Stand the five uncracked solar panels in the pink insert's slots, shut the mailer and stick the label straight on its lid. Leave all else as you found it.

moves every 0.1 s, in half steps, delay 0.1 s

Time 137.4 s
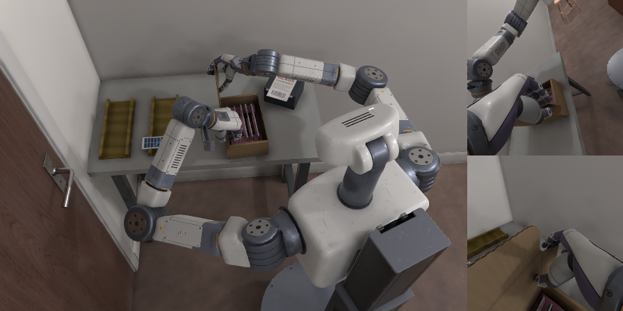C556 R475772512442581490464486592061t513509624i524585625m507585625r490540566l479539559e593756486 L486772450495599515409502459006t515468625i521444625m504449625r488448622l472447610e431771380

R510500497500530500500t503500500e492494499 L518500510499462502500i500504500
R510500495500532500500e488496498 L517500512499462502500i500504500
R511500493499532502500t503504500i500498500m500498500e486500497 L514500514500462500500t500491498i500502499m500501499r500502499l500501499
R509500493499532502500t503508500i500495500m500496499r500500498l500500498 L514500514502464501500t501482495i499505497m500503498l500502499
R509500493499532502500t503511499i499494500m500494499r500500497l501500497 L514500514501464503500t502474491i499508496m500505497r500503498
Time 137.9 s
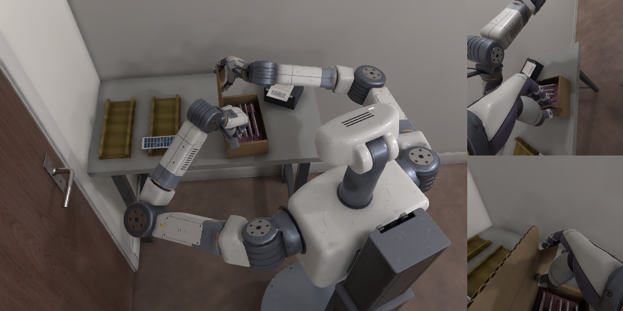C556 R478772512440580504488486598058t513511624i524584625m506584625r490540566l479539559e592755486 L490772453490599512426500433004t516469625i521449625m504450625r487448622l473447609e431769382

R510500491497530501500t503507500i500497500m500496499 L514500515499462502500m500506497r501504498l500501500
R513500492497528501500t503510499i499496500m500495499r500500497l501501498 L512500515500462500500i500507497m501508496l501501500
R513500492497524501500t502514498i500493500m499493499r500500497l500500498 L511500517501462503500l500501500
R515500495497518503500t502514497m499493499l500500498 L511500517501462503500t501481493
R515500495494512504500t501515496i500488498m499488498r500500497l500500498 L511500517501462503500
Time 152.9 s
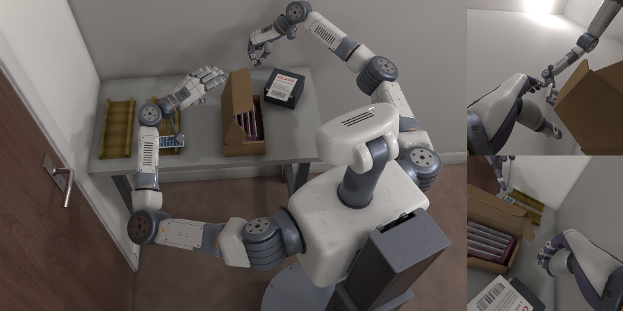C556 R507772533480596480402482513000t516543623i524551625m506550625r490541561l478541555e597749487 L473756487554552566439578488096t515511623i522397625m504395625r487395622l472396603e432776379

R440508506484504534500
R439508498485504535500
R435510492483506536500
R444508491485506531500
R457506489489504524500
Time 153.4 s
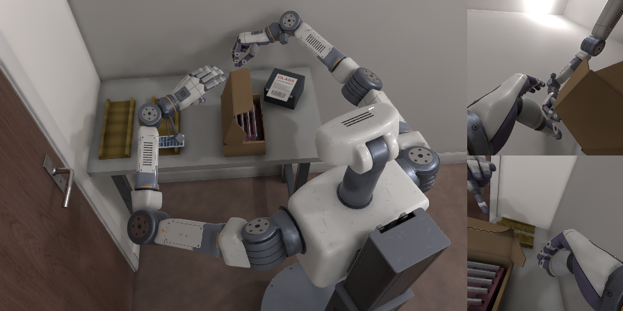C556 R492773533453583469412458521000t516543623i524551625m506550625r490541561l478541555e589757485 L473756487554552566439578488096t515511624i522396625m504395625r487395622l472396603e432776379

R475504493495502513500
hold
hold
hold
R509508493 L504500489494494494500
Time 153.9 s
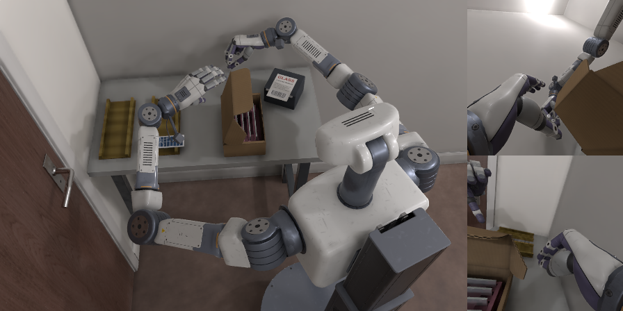C556 R487774532446578467416452523000t516543623i524551625m506550625r490541561l478541555e586761484 L473756487554552566439578488096t515511624i522396625m504395625r487395622l472396603e432776379

R519518488 L507500479485488488500
R521520488e537522504 L511500470478482484500e480486444
R516514491499498502500e527512503 L512500466475480481500e478480437
R508510494 L512502460474480478500e479476433
L513504458474480478500e482472432
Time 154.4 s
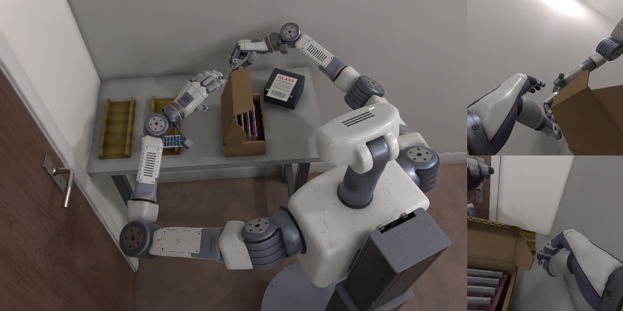C556 R491778529446577466416451523000t516543623i524551625m506550625r490541561l478541555e593765485 L475756479553557564454582465096t515511624i522396625m504395625r487395622l472396603e428773365

L514506460474480478500e483464435
L513508462474480478500
L514508467476480479500
L516508472476480479500
L519510477473480480500
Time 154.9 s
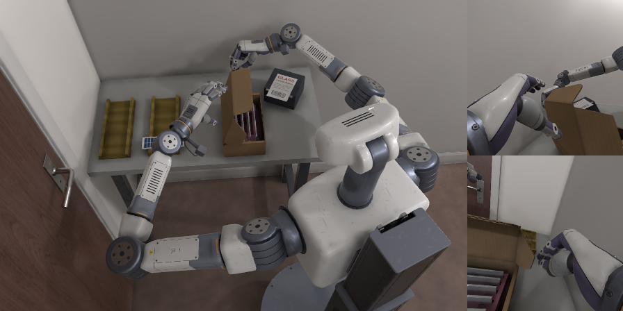C556 R491778529446577466416451523000t516543623i524551625m506550625r490541561l478541555e593765484 L479758470553560560477578442096t515511624i522396625m504395625r487395622l472396603e424765353

L517508483475482481500
L513504488480486484500
L510504491485490488500
R500500500 L506504494488492492500
L506504494490494492500
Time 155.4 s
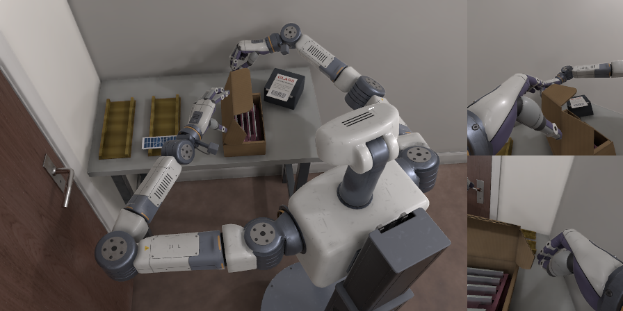C556 R491778529446577466416451523000t516543623i524551625m506550625r490541561l478541555e593765485 L482760467553563557496569428096t515511624i522396625m504395625r487395622l472396603e423748347

L508504494490494492500
L508506494488492492500
L506506494485488488500
L507508492481486487500
L507506492481486487500
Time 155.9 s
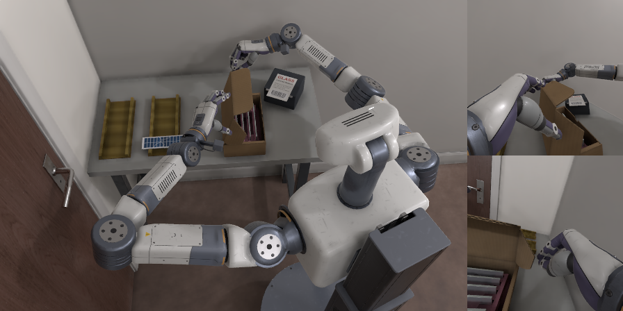C556 R491778529446577466416451523000t516543623i524551625m506550625r490541561l478541555e593765485 L484761465555563554508561421096t515511624i522396625m504395625r487395622l472396603e424729348

L507506492484488490500
L504504495489492494500e511468504
L501502498
L500502500498500499500
hold
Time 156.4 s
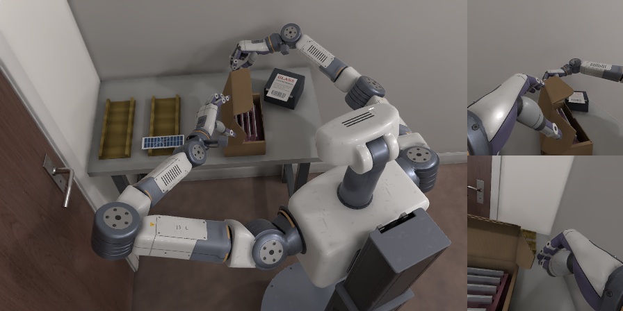C556 R491778529446577466416451523000t516543623i524551625m506550625r490541561l478541555e593765485 L486762463555565552518552416096t515511624i522396625m504395625r487395622l472396603e428717350

hold
L494478494
L485454488
L479442486
L481446489
L487464493
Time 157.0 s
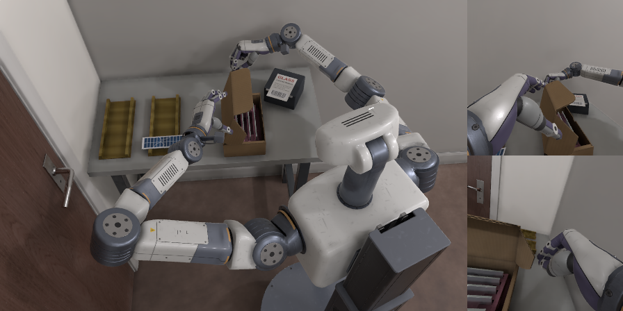C556 R491777529446577466416451523000t516543623i524551625m506550625r490541561l478541555e593765485 L483754462555565552517552416096t515511624i522396625m504395625r487395622l472396603e429715344

L494484498
hold
hold
hold
hold
L504500499501502498500
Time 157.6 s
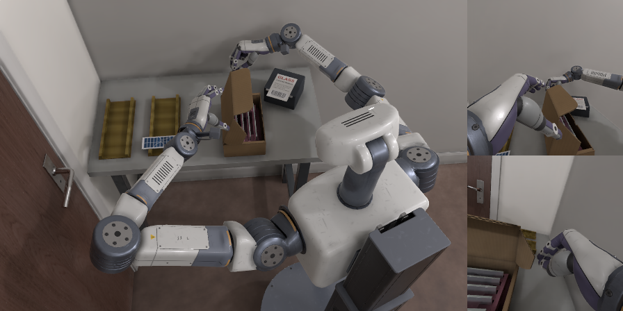C556 R491778529446577466416451523000t516543623i524551625m506550625r490541561l478541555e593765485 L482750461556565552517552416096t515511624i522396625m504395625r487395622l472396603e429715341

L511500500501504498500
L519500500501508498500
L525500500501510498500
L530498498501512498500
L537498496501516498500
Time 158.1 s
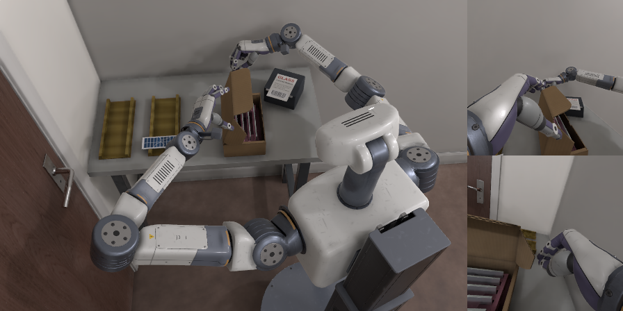C556 R491778529446577466416451523000t516543623i524551625m506550625r490541561l478541555e593765485 L487749461560564548512552416096t515511624i522396625m504395625r487395622l472396603e428718343

L540498495501518498500
L541500493501518498500
L541500491501518498500e489532519
L539500491501518498500e487540519
L535500491501516498500e488544517
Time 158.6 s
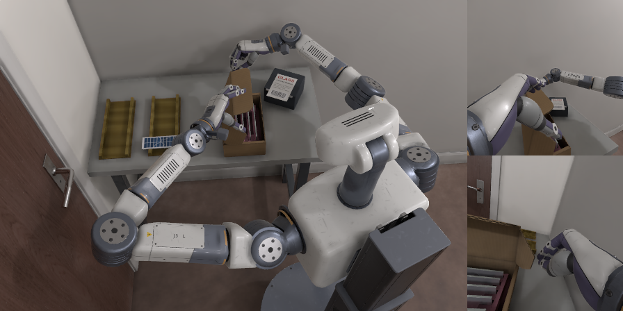C556 R491777529446577466416451523000t516543623i524551625m506550625r490541561l478541555e593765485 L498749458568563538499553415096t515511624i522396625m504395625r487395622l472396603e425725348

L529500491501514498500e490546516
L522502491500512500500e491548514
L515502495499508502500e490548509
L508502496e495544509
L498502499499500502500e495544502
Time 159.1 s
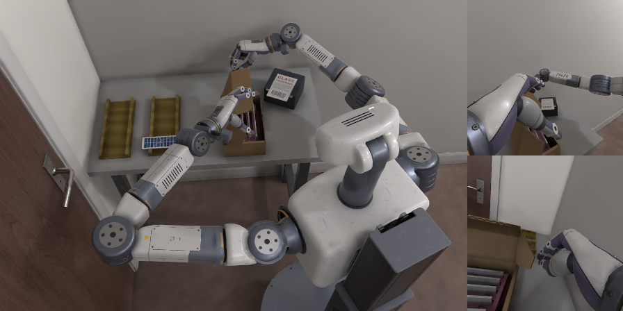C556 R491778529446577466416451523000t516543623i524551625m506550625r490541561l478541555e593765485 L503750456570563532492552415096t515511624i522396625m504395625r487395622l472396603e423737351

L491502501499496502500e496550501
L482504504499492502500e497548497
Re500502500 L476504507499490502500e499542496
Re500502500 L469502508499486502500e500540494
L464500511500484500500e501538490
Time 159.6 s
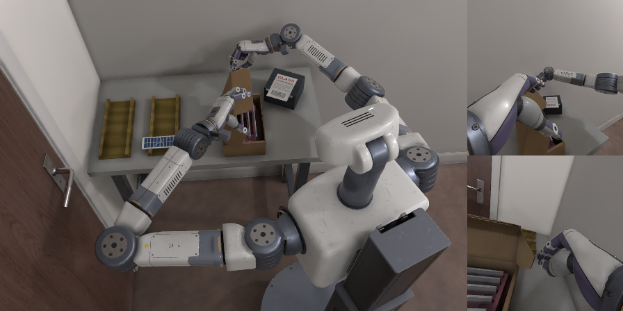C556 R491778529446577466416451523000t516543623i524551625m506550625r490541561l478541555e593765485 L499751457567565535496551414096t515511624i522396625m504395625r487395622l472396603e422746351

L462500510500482500500e502530488
L461500509502482501500e503526486
L461500507501482503500e503526491
L462500506500482500500e503526486
L466498507500484500500e503520492
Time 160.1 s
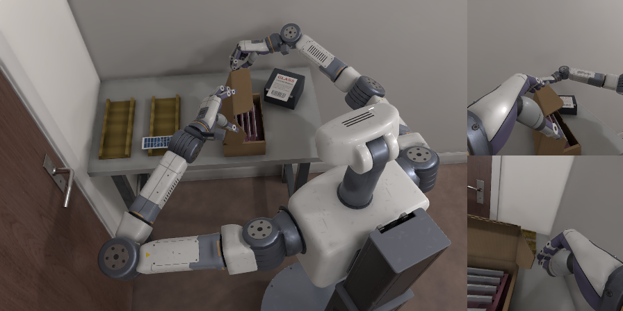C556 R491778529446577466416451523000t516543623i524551625m506550625r490541561l478541555e593765484 L488751460560565546509552415096t515511624i522396625m504395625r487395622l472396603e423754348

L471498505500486500500e503512492
L478500503500490500500e502512494
L487498502502494501500
L493500502
L497500501500498500500
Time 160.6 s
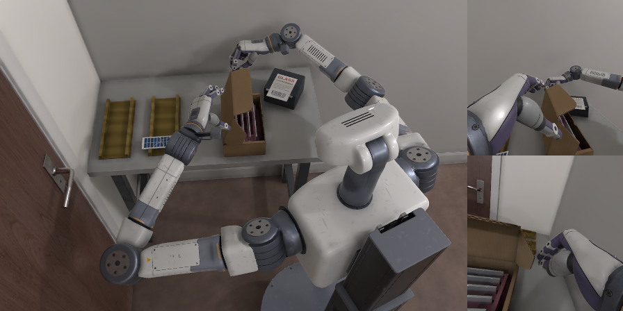C556 R491778529446577466416451523000t516543623i524551625m506550625r490541561l478541555e593765485 L482750461556565552517552416096t515511624i522396625m504395625r487395622l472396603e423758346

hold
hold
L506514502
R501500498 L511530506
L516542510503500499500
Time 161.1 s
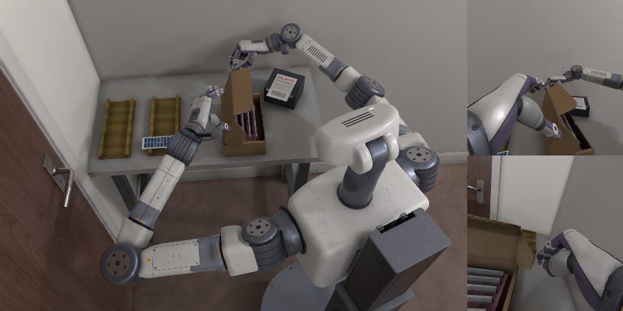C556 R491777529446577466416451523000t516543623i524551625m506550625r490541561l478541555e593765485 L483752462555565552518552416096t515511624i522396625m504395625r487395622l472396603e424758346

R501502498 L515544512
R499502496 L516546510
R500502494 L516544510503498499500
R501500492501502498500 L513538511
R501500490 L510528514501496498500
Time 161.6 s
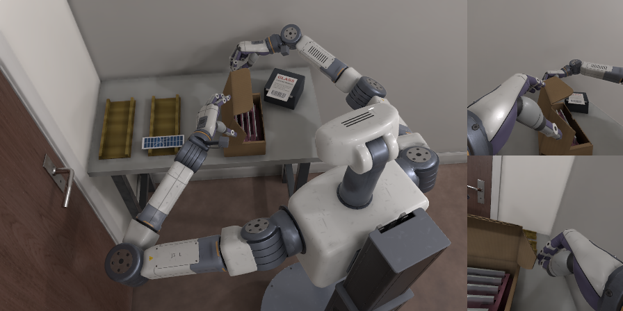C556 R491778528446577466416451523000t516543623i524551625m506550625r490541561l478541555e594766485 L487763464556563554519553418096t515511624i522396625m504395625r487395622l472396603e425765348

R501500485 L508520513501494498500
R504500482 L508514513503492499500
R505500479 L509506512504488499500
R508500477 L509504512505486498500
R509502475 L507502511503486497500
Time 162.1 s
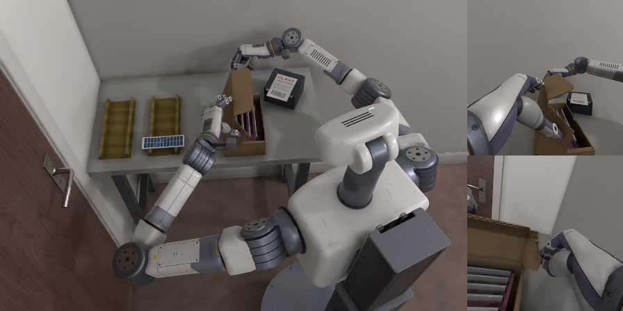C556 R492778523447578467415452523000t516543623i524551625m506550625r490541561l478541555e600768485 L489767468552561560527555421096t515511623i522396625m504395625r487395622l472396603e428776353

R507502473 L504500512503488499500
R507500475t501504499 L504500514504490499500
R507500475 L503502516503492499500
R508502477t501510497i499495498m500496498 L502502518503494499500t500498501
R505502479t501514496i498493498m499494497r500501498l500500498 L502500518502494501500
